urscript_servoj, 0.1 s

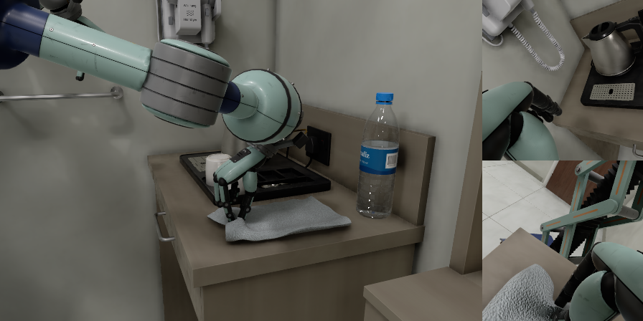R joints 46 63 -55 70 101 -104 -132, 414 -479 829, -2 0 -100, -71 70 1, 0, tips 15 35 125, 16 55 126, 6 44 69, -10 41 61. L joints 101 8 -87 107 -116 96 -84, 483 -84 1092, 0 0 -100, -100 0 0, 96, tips 15 12 123, 21 -106 124, 4 -106 125, -13 -107 122. Torso joints 426. Camera -191 -787 1135, 86 42 -27, 44 -90 0
servoj([0.7970, 1.0995, -0.9636, 1.2171, 1.7668, -1.8097, -2.3107]) # right
rq_move(255) # right
set_thumb([0.015, 0.035, 0.125]) # right
set_index([0.016, 0.055, 0.126]) # right
set_middle([0.006, 0.044, 0.069]) # right
set_ring([-0.010, 0.041, 0.061]) # right
servoj([1.7557, 0.1409, -1.5246, 1.8597, -2.0303, 1.6794, -1.4584]) # left
rq_move(0) # left
set_thumb([0.015, 0.012, 0.123]) # left
set_index([0.021, -0.106, 0.124]) # left
set_middle([0.004, -0.106, 0.125]) # left
set_ring([-0.013, -0.107, 0.122]) # left
set_torso([0.426])

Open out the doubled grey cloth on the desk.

servoj([0.8354, 1.1203, -0.9817, 1.2352, 1.7900, -1.8313, -2.2945]) # right
set_thumb([0.016, 0.045, 0.122]) # right
set_index([0.018, 0.044, 0.123]) # right
set_middle([0.006, 0.044, 0.066]) # right
set_ring([-0.010, 0.041, 0.060]) # right
